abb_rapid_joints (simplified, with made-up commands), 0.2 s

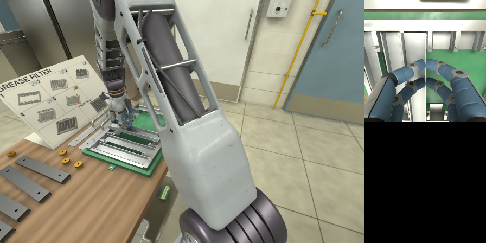R joints 13 36 98 1 46 54, 856 -127 68, 0 1 -100, 39 -92 -1, 0, tips 18 -5 145, 18 6 146, -18 6 146, -18 -6 145. Torso joints 392. Base. Camera 277 126 535, 53 -58 -62, -74 -67 0
MoveAbsJ [12.8,36.1,97.6,0.6,46.5,53.6], v10, fine, tool0;
g_MoveTo 0.0;
Set_thumb [18.4,-5.3,145.2];
Set_index [18.4,6.5,145.7];
Set_middle [-18.4,5.9,145.7];
Set_ring [-18.4,-6.0,145.5];
Set_torso [391.6];
Set_base [0.0,0.0,0.0];

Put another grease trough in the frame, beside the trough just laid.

MoveAbsJ [12.9,36.2,97.4,0.3,46.5,53.8], v20, fine, tool0;
Set_thumb [17.9,24.7,123.3];
Set_index [18.4,-37.3,109.2];
Set_middle [-18.4,-37.6,109.2];
Set_ring [-18.4,36.3,110.0];
Set_base [0.0,-0.1,0.0];
